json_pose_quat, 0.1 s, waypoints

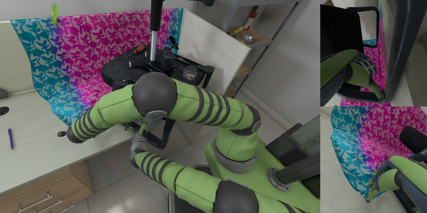R 574 -619 63, -4 -10 -99, -38 -92 11, 2, tips 13 18 148, 22 35 141, 4 35 140. L 381 -564 72, 21 -86 -47, 91 35 -22, 55, tips 15 -6 146, 23 -76 144, 6 -76 144. Camera 537 -124 785, -39 -52 -76, -87 49 11
{"right": {"position": [0.574, -0.619, 0.063], "rotation": [0.055, 0.979, -0.197, -0.009], "gripper": 0.002, "thumb": [0.013, 0.018, 0.148], "index": [0.022, 0.035, 0.141], "middle": [0.004, 0.035, 0.140]}, "left": {"position": [0.381, -0.564, 0.072], "rotation": [0.362, 0.440, 0.736, -0.365], "gripper": 0.055, "thumb": [0.015, -0.006, 0.146], "index": [0.023, -0.076, 0.144], "middle": [0.006, -0.076, 0.144]}}

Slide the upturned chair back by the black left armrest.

{"right": {"position": [0.556, -0.596, 0.089], "rotation": [0.104, 0.973, -0.207, -0.024], "gripper": 0.000, "thumb": [0.016, 0.048, 0.146], "index": [0.016, 0.022, 0.132], "middle": [0.005, 0.029, 0.136]}, "left": {"position": [0.400, -0.552, 0.088], "rotation": [0.407, 0.367, 0.755, -0.360], "thumb": [0.015, -0.005, 0.146]}}
